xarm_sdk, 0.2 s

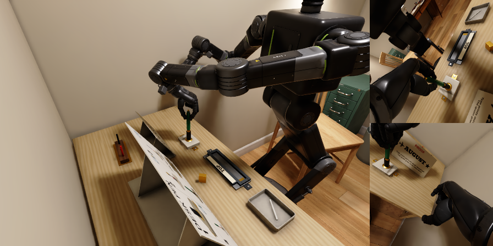R 370 -308 172, 0 0 -100, 95 30 0, 42, tips 15 8 124, 15 85 126, 6 44 74, -10 40 66, -22 39 60. L 419 -54 145, -1 -1 -100, 96 -27 0, 6, tips 15 -35 124, 24 -57 125, 6 -55 125, -11 -43 56, -22 -42 50. Base. Camera 596 679 633, -18 -80 -57, -97 23 -3
right.set_servo_cartesian([370.0, -307.6, 171.7, -180.0, 0.2, 107.7])
right.set_gripper_position(368)
right.move_thumb(15.1, 8.0, 124.3)
right.move_index(14.9, 85.5, 125.5)
right.move_middle(6.0, 43.7, 74.3)
right.move_ring(-10.0, 40.0, 66.1)
right.move_little(-21.7, 38.6, 59.6)
left.set_servo_cartesian([419.2, -53.7, 144.9, -179.8, 0.4, 74.3])
left.set_gripper_position(57)
left.move_thumb(15.3, -34.6, 124.3)
left.move_index(23.7, -56.9, 124.9)
left.move_middle(5.5, -55.2, 125.0)
left.move_ring(-10.6, -42.9, 55.9)
left.move_little(-22.3, -41.6, 50.5)
base.move(0.0, 0.0, 0.0)

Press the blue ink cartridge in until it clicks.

right.set_servo_cartesian([370.2, -307.1, 171.9, -180.0, 0.2, 107.7])
right.set_gripper_position(371)
right.move_thumb(15.2, 7.8, 124.3)
right.move_index(15.0, 85.9, 125.5)
right.move_middle(5.7, 43.4, 74.1)
right.move_ring(-10.0, 39.9, 66.1)
right.move_little(-21.2, 38.8, 59.0)
left.set_servo_cartesian([420.2, -52.0, 145.3, -179.9, -0.1, 71.8])
left.set_gripper_position(69)
left.move_thumb(14.7, -33.7, 124.3)
left.move_index(23.8, -58.6, 125.0)
left.move_middle(5.5, -56.8, 125.0)
left.move_ring(-10.8, -43.0, 55.8)
left.move_little(-21.7, -41.6, 50.8)
